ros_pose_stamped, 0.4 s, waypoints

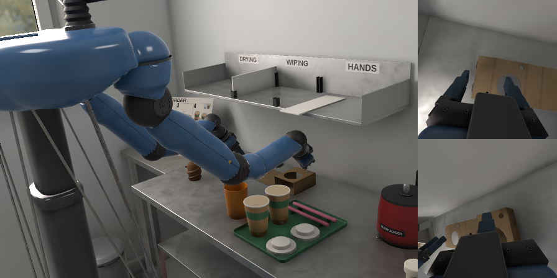R 786 -46 87, 61 40 -68, 1 -87 -50, 0. L 737 306 48, 53 1 -85, 1 -100 0, 80. Base. Camera -349 -1077 724, 54 78 -31, 80 -59 -10
right_pose: {position: {x: 0.7860, y: -0.0459, z: 0.0867}, orientation: {x: -0.914, y: 0.081, z: -0.312, w: 0.246}}
right_gripper: {position: 0.0000}
left_pose: {position: {x: 0.7373, y: 0.3058, z: 0.0477}, orientation: {x: -0.961, y: -0.006, z: -0.276, w: 0.002}}
left_gripper: {position: 0.0803}
base: {forward: 0.0000, left: 0.0000, turn_left: 0.000}

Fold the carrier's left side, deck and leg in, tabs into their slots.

right_pose: {position: {x: 0.7874, y: -0.0445, z: 0.0670}, orientation: {x: -0.914, y: 0.080, z: -0.313, w: 0.247}}
right_gripper: {position: 0.0004}
left_pose: {position: {x: 0.7372, y: 0.3057, z: 0.0166}, orientation: {x: -0.961, y: -0.006, z: -0.277, w: 0.002}}
